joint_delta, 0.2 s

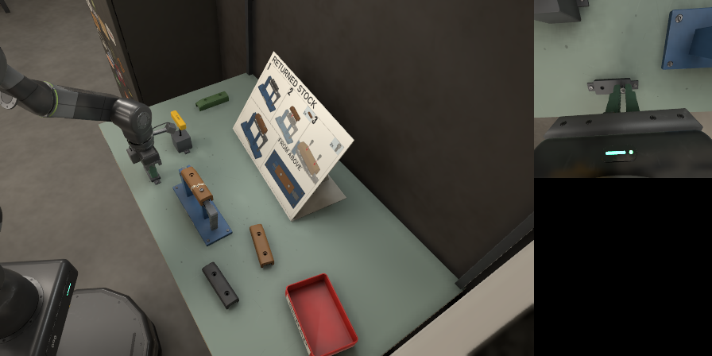R joints -59 41 90 0 48 28, 365 381 28, 0 0 -100, 51 -86 0, 8. Torso joints 394. Base. Camera 640 -331 865, 7 62 -78, 100 -8 2

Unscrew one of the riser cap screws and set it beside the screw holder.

R500500500500500500514 B500500500
